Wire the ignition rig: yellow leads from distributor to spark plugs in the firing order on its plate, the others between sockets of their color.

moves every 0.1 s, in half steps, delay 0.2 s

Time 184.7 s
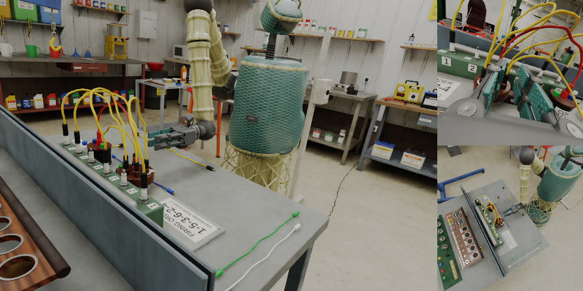C520 R458577474433502426426499567025e478460547

R483488543543498476500e461426620
R471492540553500472500
R465494539557500471500
R466494537557500471504e521438604
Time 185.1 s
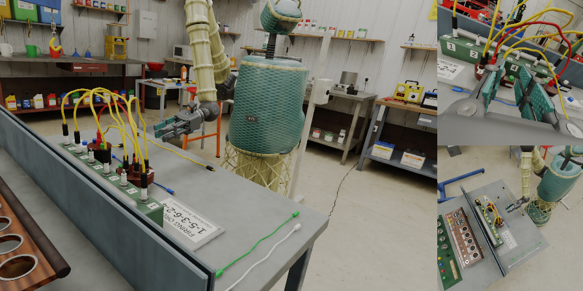C520 R460573485436527428425493565030e471447567

R472494530548502473500
R480494522538502479500
R480496520534502482500e551476519
R479498519533504484500e498492522
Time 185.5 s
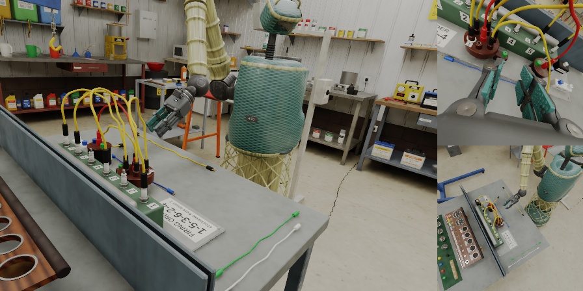C520 R452572493445565447423484561034e474434589

R476500521533504484500e426512533
R473504526534502482500e387528539
R472506530535502478500e381536536
R468506535543504476500e375552528
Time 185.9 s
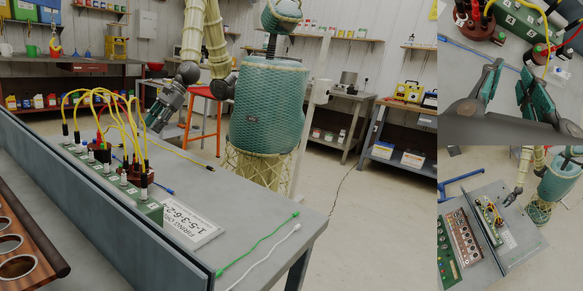C520 R448571497453582467421479558034e472432595

R462504542553504472500e374564517
R455508548556502467500e387570506
R450510551554500466500e406568497
R446514556552494468500e417568495
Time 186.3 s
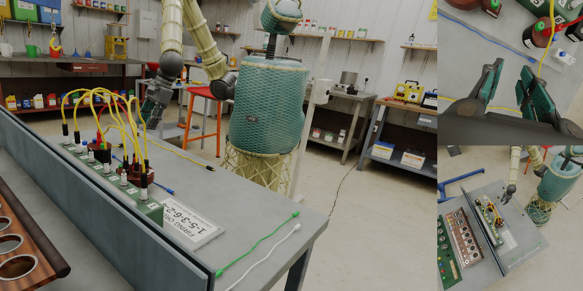C520 R441572505469595495419476553034e446443602

R441516561548488465500e430564492
R434522564546484464500e445556488
R432526565544480466500
R437532562538480471500
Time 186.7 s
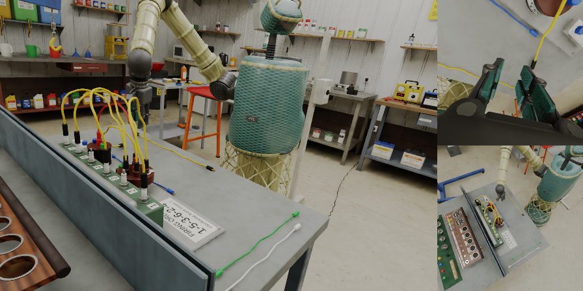C520 R429575517495595531411482541034e428457602

R444540556533482475500
R453550546525484484500e467550477
R464558534519488490500e472546479
R472556528512492495500
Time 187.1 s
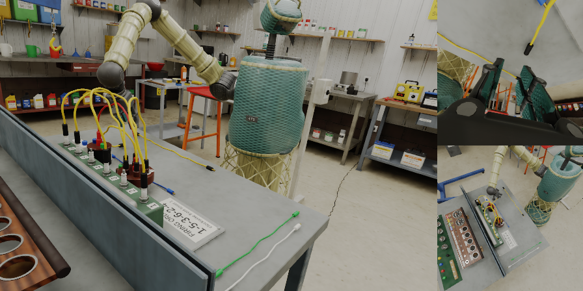C520 R415581530510583555403495525034e418469599

R478550521507496496500
R486534515505496497500
R491522510504498499500
hold
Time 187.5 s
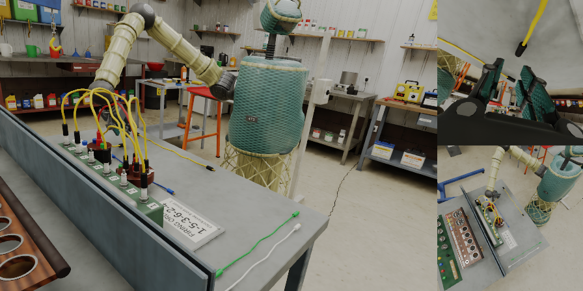C520 R409593536512576564402500518034e412477596

R500502500
hold
hold
R500514502498498500500
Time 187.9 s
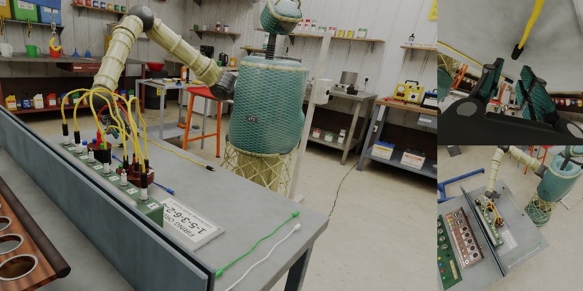C520 R407597538512575565402500518034e412479594

R499530504498498501500e490514498
R501540504e489520493
R502540500
R500530500
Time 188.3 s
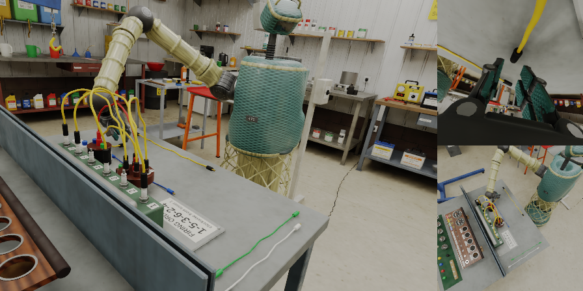C520 R407600538511575565401500517034e411481594

R500518500
R502508500
R502504500498500500490
R502504500500500500490
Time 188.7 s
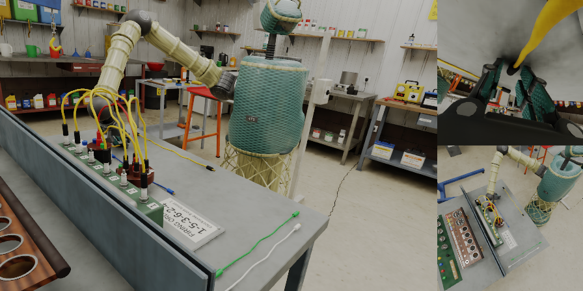C520 R407606538511575565401500517034e410484591

R502504500500500498490
R502504500500500498477
hold
hold
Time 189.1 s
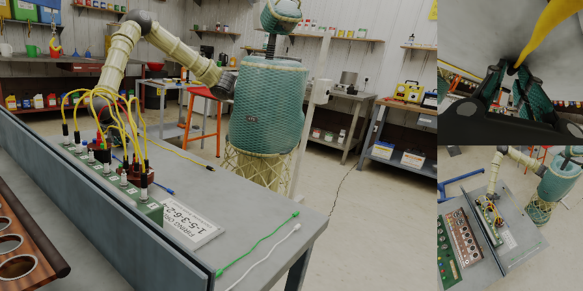C520 R407606538511575565401500517024e410484591

hold
hold
R502492500
R502478500
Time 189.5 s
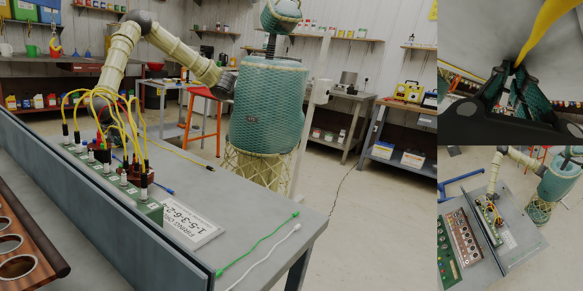C520 R407606538511575565401500517014e410484591

R502460500
R502454500e503480521
R502468500
hold
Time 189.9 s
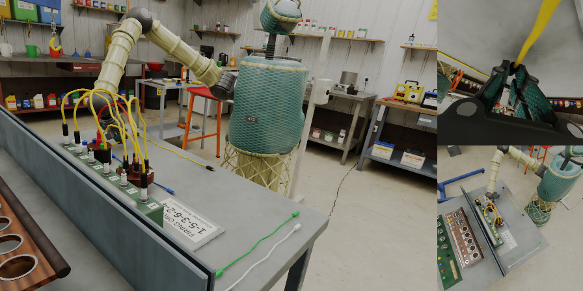C520 R407601538511575565401500517014e411481593

hold
hold
hold
R505484495493500502500
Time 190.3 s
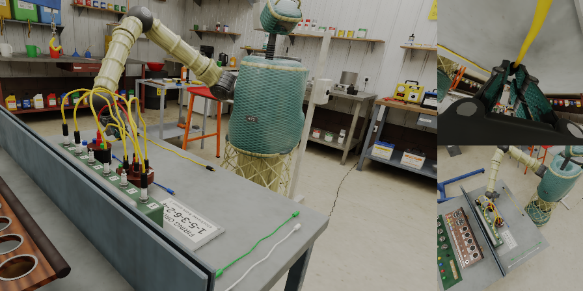C520 R407598538511575565401500517014e411480595

R513470489487502503500
R526454478476504504500
R540444465470506505500e507464555
R557440448463506507500e511462552
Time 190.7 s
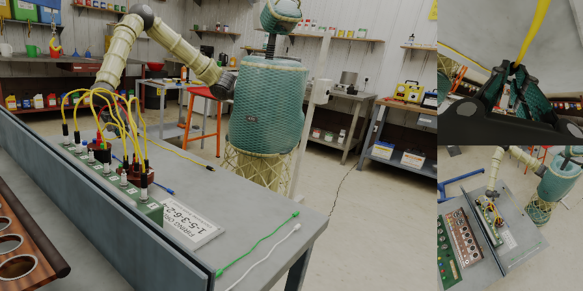C520 R409594537511580559402500518014e411477598

R570442435459508508500e518460544
R581444426459508508500e523460533
R586448421459508508500e528460520
R587456417459508508500e534460505
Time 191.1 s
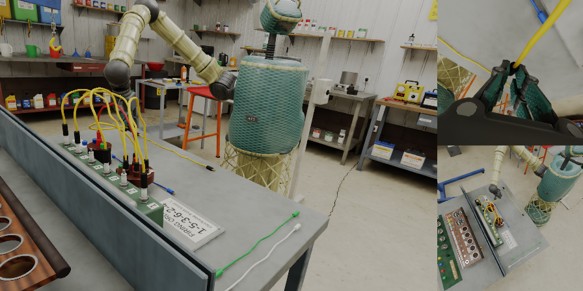C520 R422582524507594535403499522014e415469608

R588466415461510509500e539462491
R587478409465512510500e547464469
R586490404467512508500e557464448
R585498402469514509500e568464435
